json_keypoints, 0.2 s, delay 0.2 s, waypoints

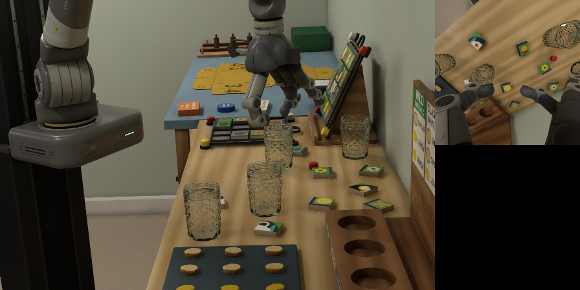R 607 63 173, 0 5 -100, 6 100 6, 48, tips 0 -37 158, 30 122 160, 0 35 160, -30 123 159. Base. Camera 1367 -1140 563, -58 76 -30, 81 59 -6
{"arm": {"points": [607.0, 56.8, 293.2, 605.2, 29.3, 171.5, 609.6, 97.5, 175.3], "thumb": [0.0, -37.2, 157.9], "index": [30.3, 121.7, 159.7], "middle": [0.0, 34.5, 160.3], "ring": [-30.3, 122.6, 158.9]}, "base": [0.0, 0.0, 0.000]}

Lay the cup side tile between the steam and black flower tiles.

{"arm": {"points": [558.3, 3.4, 276.6, 568.1, -22.4, 155.0, 543.9, 40.2, 158.4], "thumb": [0.0, -36.8, 157.7], "index": [30.3, 124.8, 156.6], "middle": [0.0, 34.6, 160.2], "ring": [-30.3, 125.2, 156.4]}, "base": [0.4, 0.0, -0.001]}
